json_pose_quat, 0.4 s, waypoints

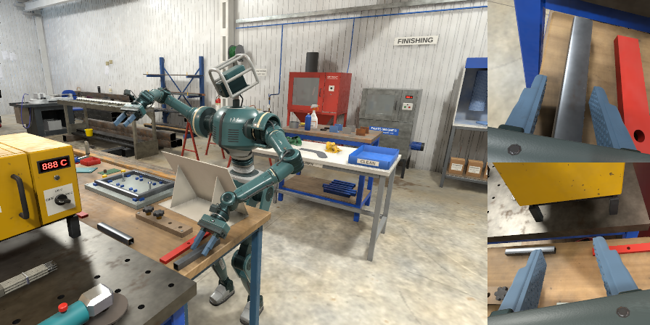R 533 -284 395, 84 18 -52, 21 -98 0, 49. L 642 327 27, 79 0 -62, 1 -100 1, 44. Base. Camera 1287 998 619, -77 -57 -28, -60 80 2
{"right": {"position": [0.533, -0.284, 0.395], "rotation": [0.050, -0.866, -0.092, -0.488], "gripper": 0.049}, "left": {"position": [0.642, 0.327, 0.027], "rotation": [0.004, 0.899, 0.006, 0.438], "gripper": 0.044}, "base": [0.000, 0.000, 0.000]}

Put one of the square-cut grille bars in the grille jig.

{"left": {"position": [0.642, 0.328, 0.025], "rotation": [0.003, 0.899, 0.006, 0.438]}}
